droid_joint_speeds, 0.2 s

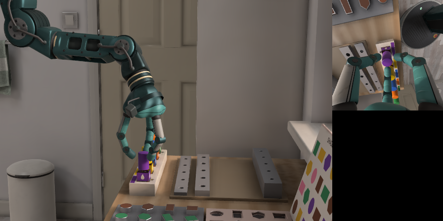R joints 45 8 78 -22 -55 -142, 336 -298 98, -2 4 -100, -26 97 5, 35, tips 0 -26 152, 22 13 153, -22 13 152. Torso joints 844. Base. Camera -171 -1321 422, 48 86 -19, 87 -49 0

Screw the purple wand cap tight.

[0.22, -0.08, 0.10, 1.02, 0.36, -1.75, 0.76, 0.000, 0.000, 0.000, 0.000, 0.000, 0.000, 0.000, 0.000, 0.000, 0.000, 0.000, 0.000, 0.00]
